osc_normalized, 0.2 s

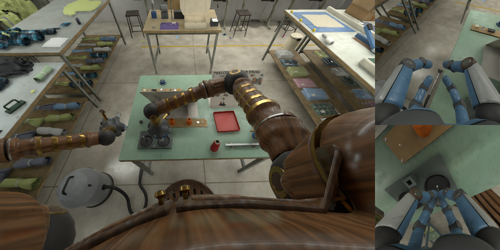R 508 85 95, 0 0 -100, -100 -6 0, 8, tips 0 -13 178, 14 0 178, 0 14 178, -14 0 178. L 660 381 137, 76 19 -62, 60 -58 55, 44, tips 0 32 179, 32 0 179, 0 -32 179, -32 0 179. Base. Head -11 58. Camera 104 -11 870, 51 -11 -85, -20 -98 0

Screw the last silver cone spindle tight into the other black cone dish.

[0.001, 0.006, -0.026, 0.000, 0.000, 0.000, 1.00, 0.000, 0.000, 0.000, 0.000, 0.000, 0.000, 0.000, 0.000, 0.000, 0.000, 0.000, 0.000, 0.000, 0.000, 0.000, 0.000, 0.000, 0.000, 0.55, 0.000, 0.000, 0.000, 0.000, 0.000, 0.000, 0.000, 0.000, 0.000, 0.000, 0.000, 0.000, 0.000, 0.000, 0.000, 0.000, 0.000]
